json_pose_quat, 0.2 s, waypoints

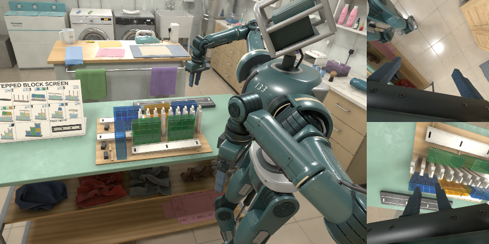R 296 -403 324, 6 -7 -100, 76 64 0, 29. L 238 302 373, 0 -1 -100, 57 82 -1, 110. Base. Camera 405 817 855, -5 -85 -53, -100 1 7
{"right": {"position": [0.296, -0.403, 0.324], "rotation": [0.042, 0.421, 0.906, -0.021], "gripper": 0.029}, "left": {"position": [0.238, 0.302, 0.373], "rotation": [0.000, 0.297, 0.955, -0.003], "gripper": 0.110}, "base": [0.000, 0.000, 0.000]}

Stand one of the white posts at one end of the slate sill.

{"right": {"position": [0.283, -0.412, 0.309], "rotation": [0.046, 0.445, 0.894, -0.024]}}
